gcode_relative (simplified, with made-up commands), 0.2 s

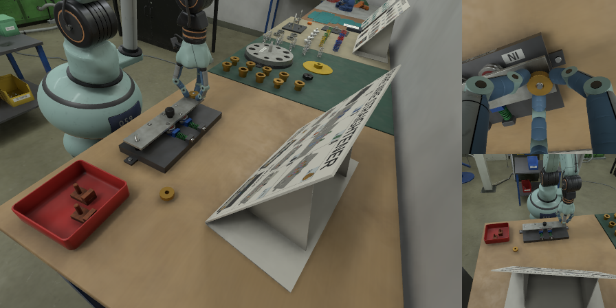R 302 38 62, 0 0 -100, 75 66 0, 25, tips 0 -20 147, 19 11 147, -18 10 147. Base. Camera 650 -495 423, -26 68 -68, 88 45 12

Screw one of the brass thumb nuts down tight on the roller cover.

G91 G1 X0.0 Y0.0 Z0.0 A-0.3 B0.4 C-5.5 S9.3
M100 (thumb) 0.0 4.5 -2.7
M100 (index) -5.7 -3.0 -3.5
M100 (middle) 4.5 -2.3 -3.6
